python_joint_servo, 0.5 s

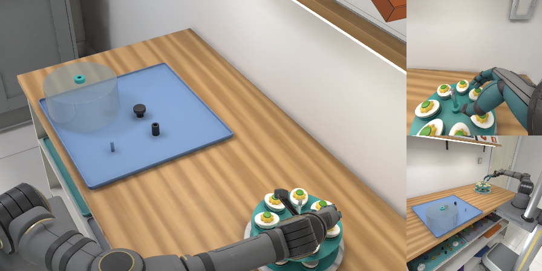R joints 75 84 86 70 -44 45 8, 607 -195 142, 19 68 -71, 97 -26 1, 48, tips 13 9 104, 20 69 105, 5 69 105. Torso joints 587. Base. Camera 12 -769 1021, 38 67 -64, 87 -50 0
arm.servo_j([1.304, 1.473, 1.502, 1.219, -0.765, 0.782, 0.134])
arm.gripper.move(0.048)
arm.move_thumb(0.013, 0.009, 0.104)
arm.move_index(0.020, 0.069, 0.105)
arm.move_middle(0.005, 0.069, 0.105)
torso.move(0.587)
base.move(0.000, 0.000, 0.000)

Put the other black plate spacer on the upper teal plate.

arm.servo_j([1.225, 1.182, 1.400, 1.584, -0.910, 0.589, 0.464])
arm.move_thumb(0.012, 0.010, 0.104)
arm.move_middle(0.006, 0.069, 0.105)
